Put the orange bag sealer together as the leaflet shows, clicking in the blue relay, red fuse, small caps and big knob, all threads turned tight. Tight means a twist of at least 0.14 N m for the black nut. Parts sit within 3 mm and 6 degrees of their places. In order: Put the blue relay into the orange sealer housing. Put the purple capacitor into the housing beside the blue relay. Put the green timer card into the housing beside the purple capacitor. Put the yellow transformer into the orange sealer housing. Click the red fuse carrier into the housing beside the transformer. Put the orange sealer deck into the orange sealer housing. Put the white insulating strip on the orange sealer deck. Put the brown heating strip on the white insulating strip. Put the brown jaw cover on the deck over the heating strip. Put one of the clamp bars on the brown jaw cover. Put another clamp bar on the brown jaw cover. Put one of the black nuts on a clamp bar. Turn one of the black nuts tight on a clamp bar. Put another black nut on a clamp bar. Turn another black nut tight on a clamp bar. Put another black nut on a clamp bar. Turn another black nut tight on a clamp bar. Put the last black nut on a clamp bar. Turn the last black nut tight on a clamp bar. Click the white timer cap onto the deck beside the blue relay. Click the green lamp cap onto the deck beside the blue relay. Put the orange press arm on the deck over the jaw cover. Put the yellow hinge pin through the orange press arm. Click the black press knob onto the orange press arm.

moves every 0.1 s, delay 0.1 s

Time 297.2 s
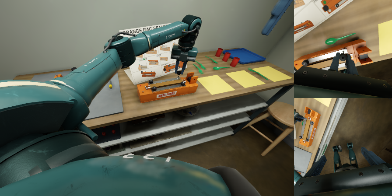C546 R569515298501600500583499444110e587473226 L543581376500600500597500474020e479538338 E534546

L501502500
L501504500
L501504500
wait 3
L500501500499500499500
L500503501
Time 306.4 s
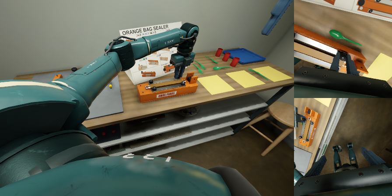C546 R569515298501600500583499444110e587473226 L544588376500600499594500535020e479540338 E534546

L500500501500554500500
L500500501500553499500
L500500501500554499500
L500500501500554500500
L500500501501554500500
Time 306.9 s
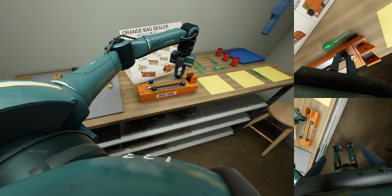C546 R569515298501600500583499444110e587473226 L544588376500600499581499442020e479540338 E534546

L500500501501554499500
L499500501500554499500
L499500501500554500500
L499500501500554500500
L499500501500554500500
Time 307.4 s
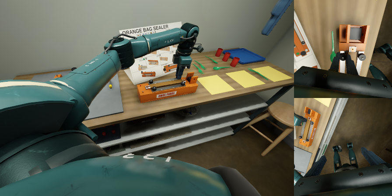C546 R568515298501600500583499444110e587473226 L544588376500600499497499400019e478539339 E534546

L499500501500554500500
L499500501500554500500
L499500501500554500500
L500500502500553500500
L500500502500553500500
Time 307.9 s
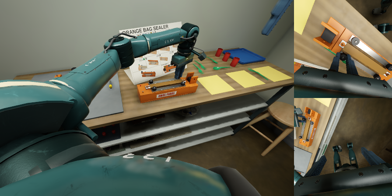C546 R568515298501600500583499444110e587473226 L544588376500600499415500448019e478538339 E534546

L500500502500554499500
L500500502500554499500
L500500502500552500500
L500500502501543500500
L500500502501531499500
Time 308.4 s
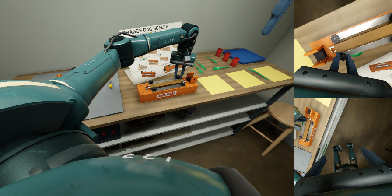C546 R569515298501600500583499444110e587473226 L544588376500600499409501541019e479538339 E534546

L500500502501517499500
hold
L500500501500501500500
hold
hold
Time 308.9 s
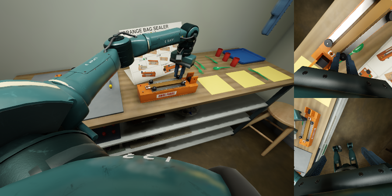C546 R569515298501600500583499444110e587473226 L544588376500600499425501566019e478538339 E534546

L500500502501488500510
L500500502501475500509
L500500501500462500500
L501500499500452500500
L500500499500447500500
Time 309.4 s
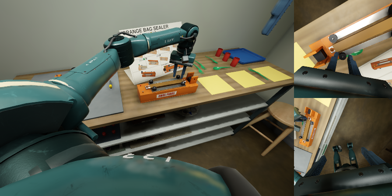C546 R569515298501600500583499444110e587473226 L544588376501600499405501531029e478538339 E534546

L500500500500446500500
L500500500500446500500
L500500500500446500500
L500500500500446500500
L500500500500446500500
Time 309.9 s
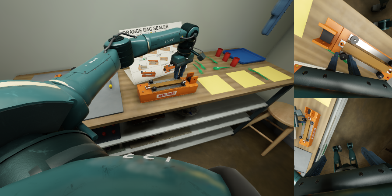C546 R569515298501600500583499444110e587473226 L544588376500600500421500438028e478538339 E534546

L500500500500446500500
L500500500500446500500
L500500500500446500500
L500500500500446500500
L500500500500446500500
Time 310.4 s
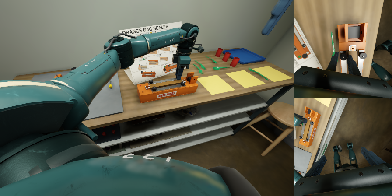C546 R569515298501600500583499444110e587473226 L544588376501600499508499400028e478539339 E534546

L500500500500446500500
L500500500500447500500
L500500500500446500500
L500500500500446501500
L500500500500446501500e503504499
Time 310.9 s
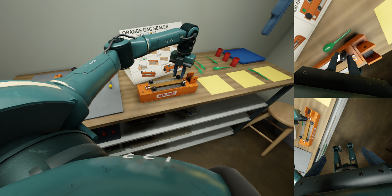C546 R569515298501600500583499444110e587473226 L544588376501600500587499451028e478539339 E534546

L501500500500446500500
L500500500500446500500
L500500500500446500500
L500500500500446500500
L500500500500446500500
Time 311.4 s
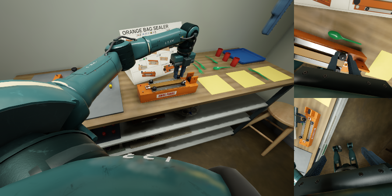C546 R569515298501600500583499444110e587473226 L544588376500600499589500546028e479540338 E534546

L500500500500446500500
L500500500500447500500
L500500500500448500500
L500500500500457500500
L500500500500470500487
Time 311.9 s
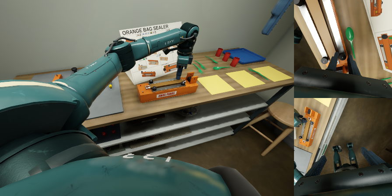C546 R568515298501600500583499444110e587473226 L544588376501600500514500599028e479541338 E534546

L500500500500494500500
L500500500499517500500
L499500501500536500500
L499500501500548500500
L500500501500554500500
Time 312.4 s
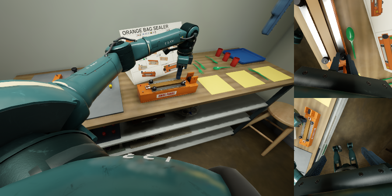C546 R568515298501600500583499444110e587473226 L544588376501600499532501595020e479541338 E534546

L500500501500554500500
L500500501501554500500
L500500501501554499500
L500500501500554499500
L500500501500554500500
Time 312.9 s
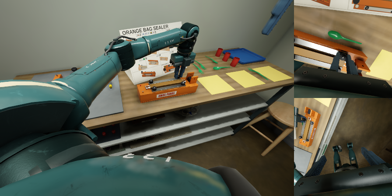C546 R568515298501600500583499444110e587473226 L544588376500600499597500526020e478540339 E534546

L500500501500554500500
L500500501500554500500
L500500501500554499500
L500500501500554499500
L500500501500554499500
